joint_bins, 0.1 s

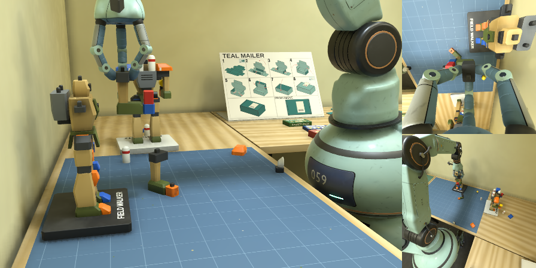R joints 12 19 85 5 67 35, 503 -91 1038, 1 4 -100, 67 -75 -2, 24, tips 0 -21 146, 17 9 146, -16 10 146. Torso joints 236. Base. Camera 719 646 1099, -45 -86 -23, -89 46 0

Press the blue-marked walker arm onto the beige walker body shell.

128 140 109 128 135 125 17 128 128 128 128 128 128 128 128 128 128 128 128 128
